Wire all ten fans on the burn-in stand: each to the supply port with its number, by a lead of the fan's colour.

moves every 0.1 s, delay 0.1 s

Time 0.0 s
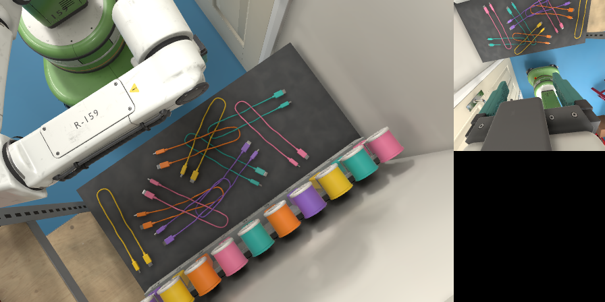C584 R475676301500600500418500443094e409632254

hold
B499503500
B498512500
B497523500
B495533500
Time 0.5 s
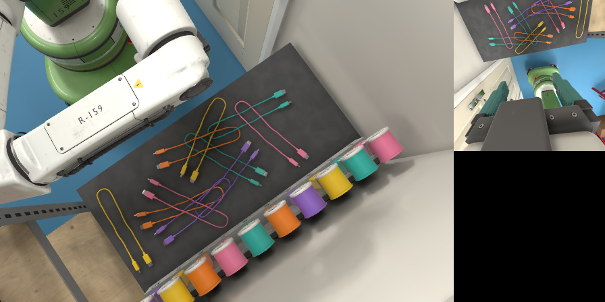C584 R477676303500600500418500443094e411632256

B493540501
B492544501
B493545500
B493543500
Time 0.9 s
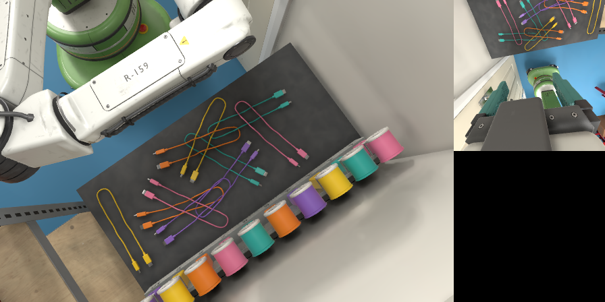C584 R491676317500600500418500442094e423632268

B494538501
B495530501
B497519500
hold
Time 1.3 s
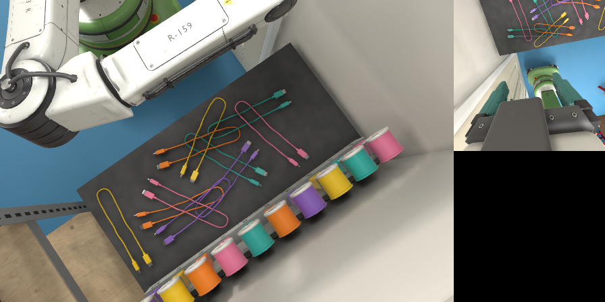C584 R503676328500600500418500442094e436632280

hold
hold
hold
hold
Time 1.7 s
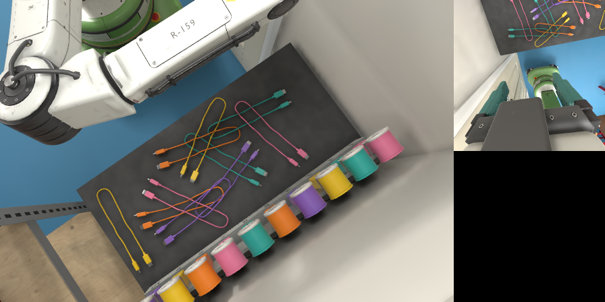C584 R503676328500600500418500442094e437632281

R500505500e500505500
R500513500e500513500
R500520500e500520500
R500524500e500523500
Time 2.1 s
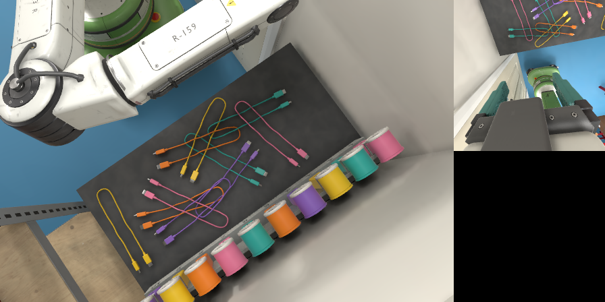C584 R503680328500600500418500442094e437635281

R500526500e500525499
R499523500e500523499
R499519501e500519500
R500512500e500515501
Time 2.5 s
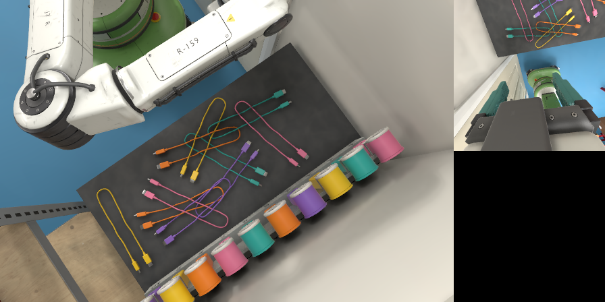C584 R503691328500600500418500442094e437645281

R500504500
hold
hold
hold
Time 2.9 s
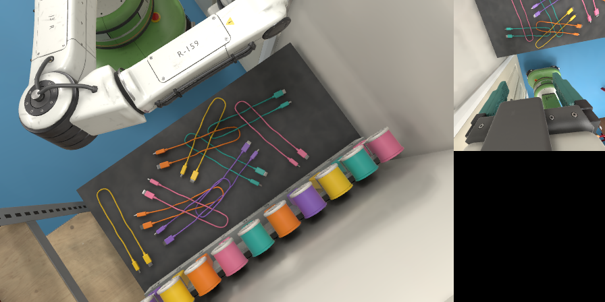C584 R503693328500600500418500442094e437649281

hold
R497506489496498497500
R494512477492495494500
R492515469490493492500
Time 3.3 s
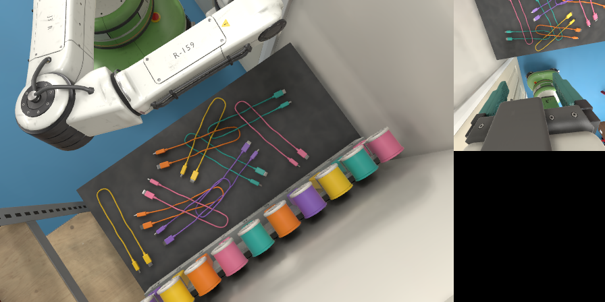C584 R502695325503600496420500440094e435649281

R492516465489492491500
R491518463489492490500
R490518463488492490500
R490518463488492490500
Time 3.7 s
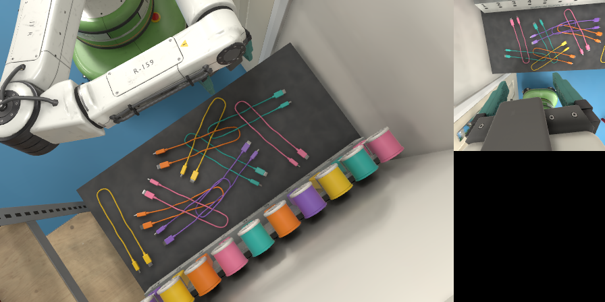C584 R499702310518597482427501431094e420656279

R490518463489492489500
R490518463490492488500
R490518464490492488500
R490518464490491488500
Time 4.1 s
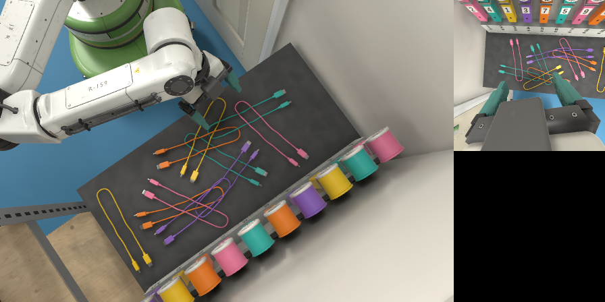C584 R495710294537588470436500423094e399667282

R490518464491491488500
R489519464492492488500
R489519463492492487500e460547534
R490518463492492486500e466547536
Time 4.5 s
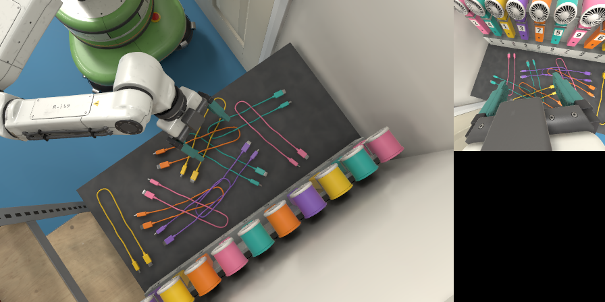C584 R491718280553577466446500416094e378685293

R490518465492492487500e473532532
R492514473494494490500e480512522
R495510481496495492500e486480508
R496507486497497494500e490449497
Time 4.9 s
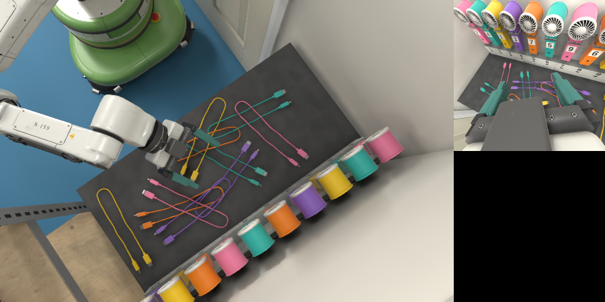C584 R487725265571561465456500410094e366698305

R495504491498499497500e494456496
R498500497
hold
hold
